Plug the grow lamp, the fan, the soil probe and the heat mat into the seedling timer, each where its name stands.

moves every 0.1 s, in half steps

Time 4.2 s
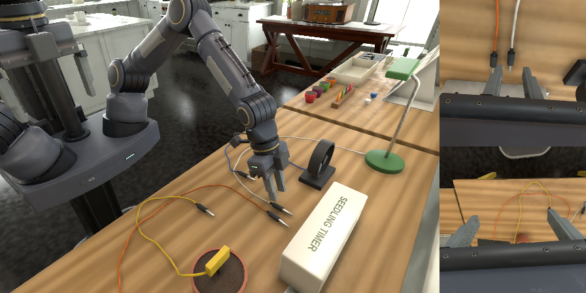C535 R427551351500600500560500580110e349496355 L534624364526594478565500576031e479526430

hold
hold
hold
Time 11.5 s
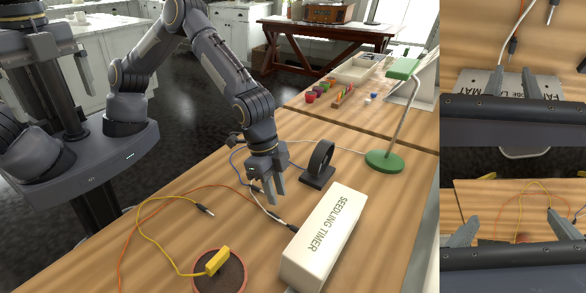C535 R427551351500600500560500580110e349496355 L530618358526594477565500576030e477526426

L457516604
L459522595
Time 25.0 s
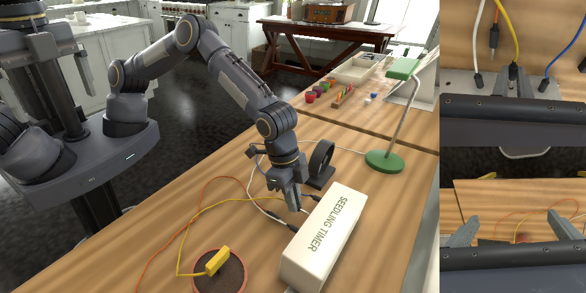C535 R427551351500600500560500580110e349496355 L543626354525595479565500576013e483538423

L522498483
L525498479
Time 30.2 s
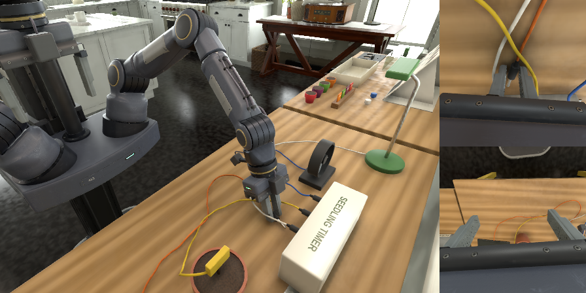C535 R427551351500600500560500580110e349496355 L531634354522594474577500564020e483535425

L498498501
hold
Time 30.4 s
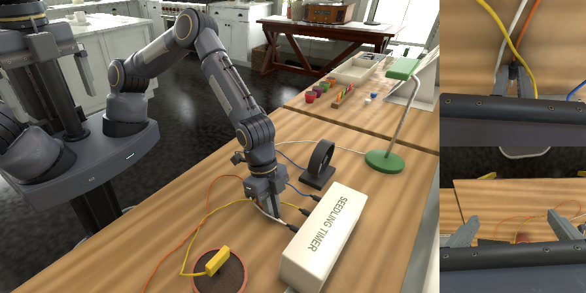C535 R427551351500600500560500580110e349496355 L531634354522594474576500565013e483535425

hold
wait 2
L500480500
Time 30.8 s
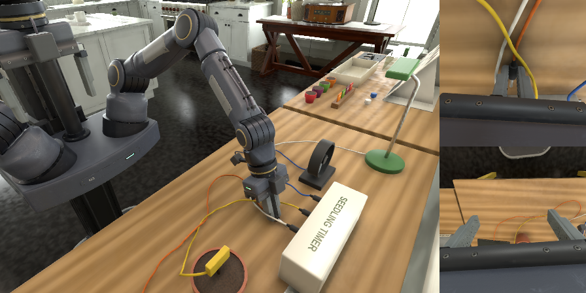C535 R427551351500600500560500580110e349496355 L531634354522594474576500565013e483535425

L500458496
L494434487500496500500
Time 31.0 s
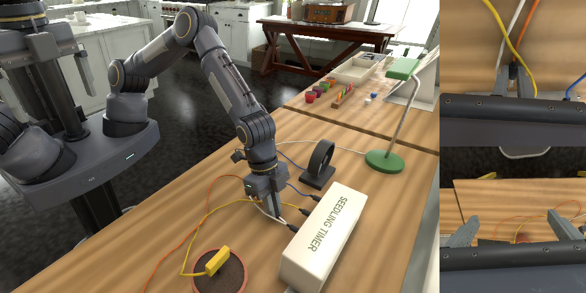C535 R427551351500600500560500580110e349496355 L531630354522594474576500565013e482534426

L487430475500492500500
L470448450500486500500
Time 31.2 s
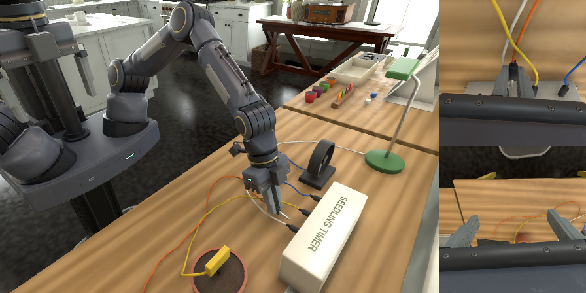C535 R427551351500600500560500580110e349496355 L530623352523594474575500567013e480530425

L461474428500480500500
L461502425500482500500
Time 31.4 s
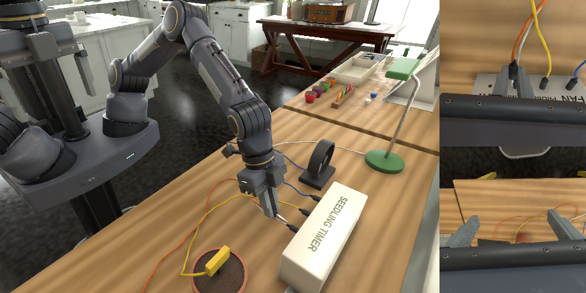C535 R427551351500600500560500580110e349496355 L526620344524594476570500571013e476531420

L472516437500488500500
L482526457500494500500
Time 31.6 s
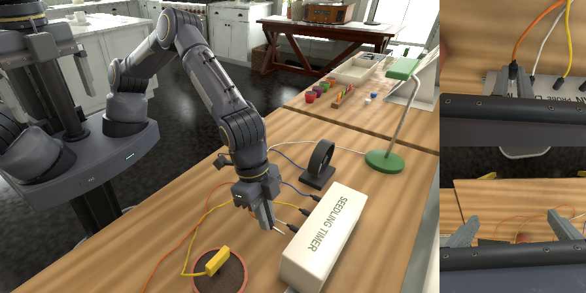C535 R427551351500600500560500580110e349496355 L523622337525594478567500575013e474534413

L492526472
L497518488
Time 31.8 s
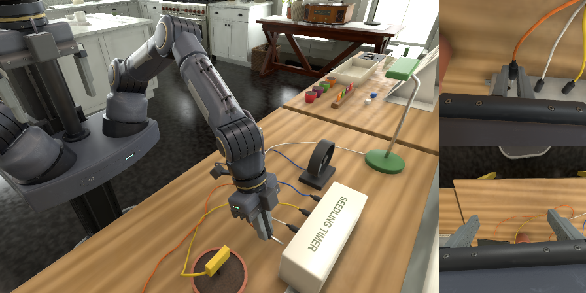C535 R427551351500600500560500580110e349496355 L522625334525594478566500575013e473537410

hold
L498498501
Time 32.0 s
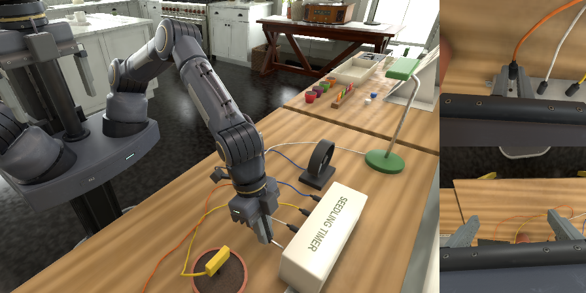C535 R427551351500600500560500580110e349496355 L522626333525594478566500575013e473538410

hold
L500498500
L508498495
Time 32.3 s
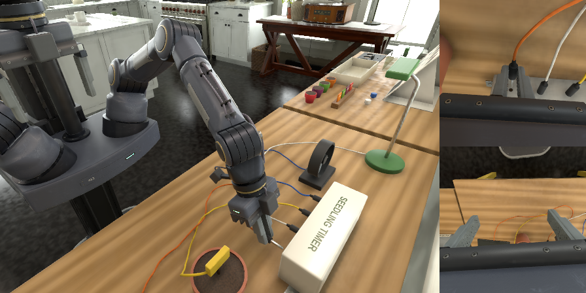C535 R427551351500600500560500580110e349496355 L522626333525594478566500575013e473538410

L516498487499500498500
L521498484
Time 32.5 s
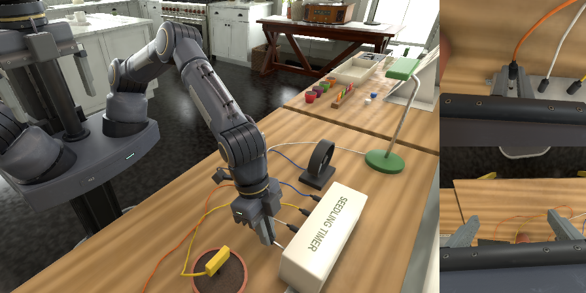C535 R427551351500600500560500580110e349496355 L523626332526594478566500575013e474540409

L521498481
L525498479
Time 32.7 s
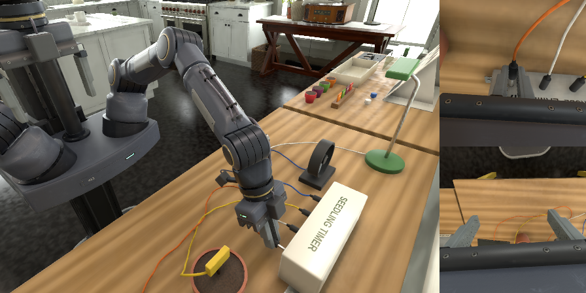C535 R427551351500600500560500580110e349496355 L526626330526594478566500575013e474543407

L528498477
L530498476
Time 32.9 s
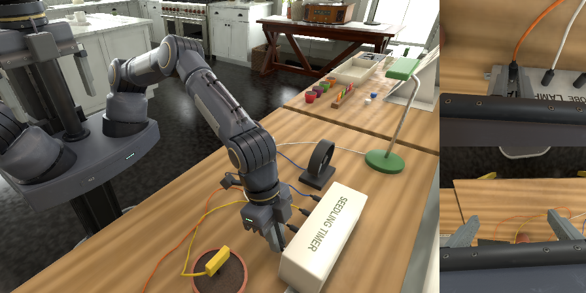C535 R427551351500600500560500580110e349496355 L528626328525594478566500575013e474547405

L530498476
L520498483
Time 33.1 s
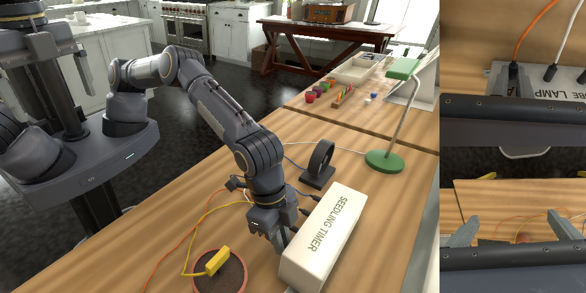C535 R427551351500600500560500580110e349496355 L530626326524595479566500575013e475552403

L517498486
hold
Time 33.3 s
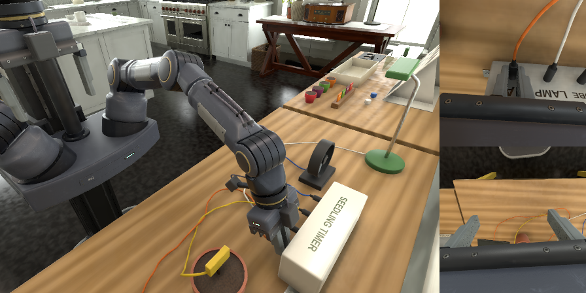C535 R427550351500600500560500580110e349496355 L530626326524595480566500575013e474554402

hold
L508498495
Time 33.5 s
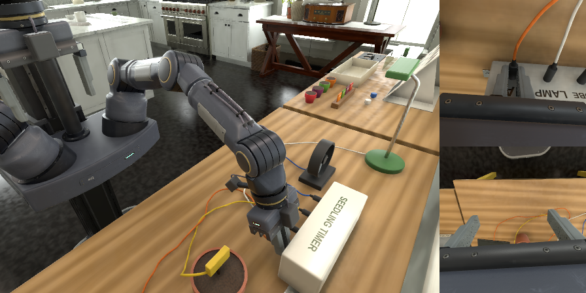C535 R427550351500600500560500580110e349496355 L530626326524595480566500575013e474554402

L500498500
L498498501
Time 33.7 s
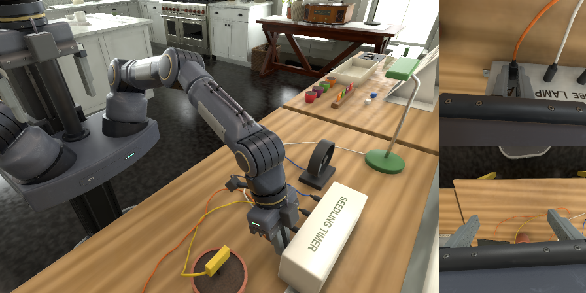C535 R427551351500600500560500580110e349496355 L530626326525595479566500575013e475552403

L498496501496500498517
hold
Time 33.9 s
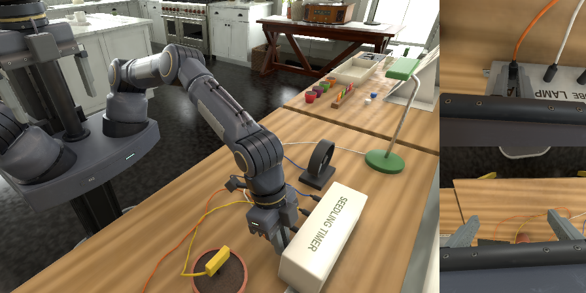C535 R427551350499600500560500580110e349496355 L530626326525594478566500575013e475550404

hold
hold
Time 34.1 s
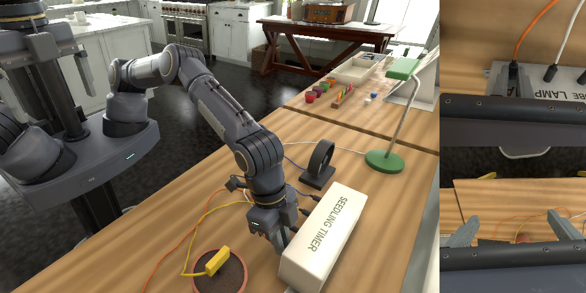C535 R427551351500600500560500580110e349496355 L530626326525594478566500575013e475550404

hold
hold
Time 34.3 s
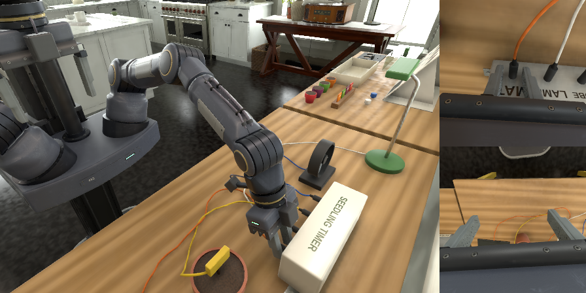C535 R427551351500600500560500580110e349496355 L530626326525594478566500575030e475550404

hold
hold
hold
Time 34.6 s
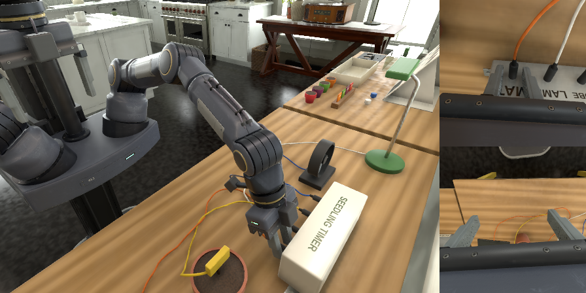C535 R427551351500600500560500580110e349496355 L530626326526594477566500575030e475550404

L494478506
L489456512500500500536
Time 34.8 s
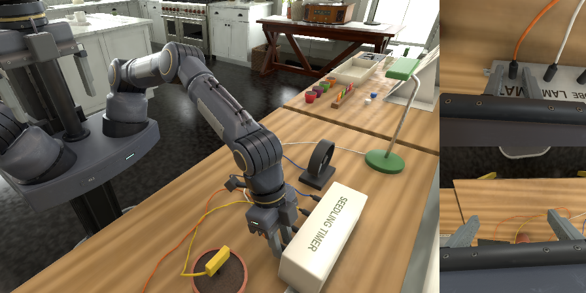C535 R427551351500600500560500580110e349496355 L530626326526594477566500575030e475549405

L478430521
L467420531
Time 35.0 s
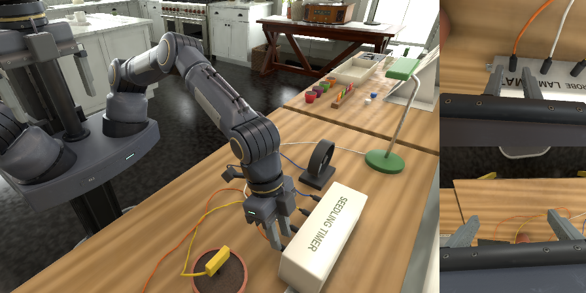C535 R427551351500600500560500580110e349496355 L528618328526594477566500575032e474542407

L457414537
L452420540e481422548
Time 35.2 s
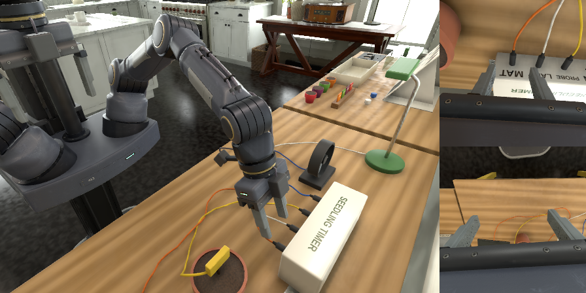C535 R427551351500600500560500580110e349496355 L524609332526594477566500575061e471533411

L459436536e485438543
L471458526e487462528
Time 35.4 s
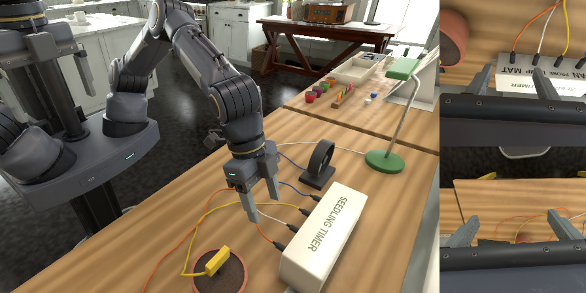C535 R427551351500600500560500580110e349496355 L519602336526594477566500575066e470526417

L485478514e493484512
hold
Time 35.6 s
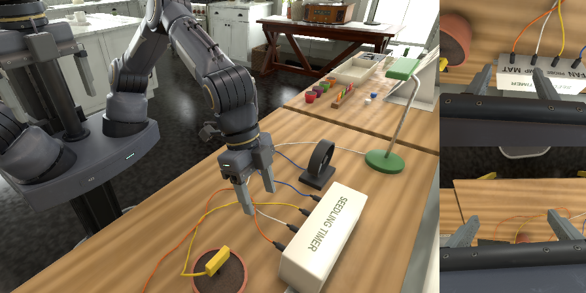C535 R427551351500600500560500580110e349496355 L517600337526594477566500575066e468523418

hold
hold
